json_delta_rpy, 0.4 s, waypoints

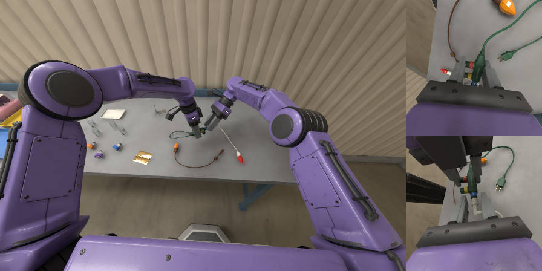R 572 1 115, -44 54 -72, 89 37 -27, 31. L 536 56 105, -19 -23 -95, 89 36 -27, 39. Camera 127 4 593, 63 3 -78, 5 -100 0

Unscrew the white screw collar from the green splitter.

{"right": {"position": {"x": -0.9, "y": -0.3, "z": -0.9}, "rotation": {"roll": -0.1, "pitch": 0.3, "yaw": 0.0}, "grip": 0.13}, "left": {"position": {"x": -0.7, "y": -0.3, "z": 0.6}, "grip": 0.31}}
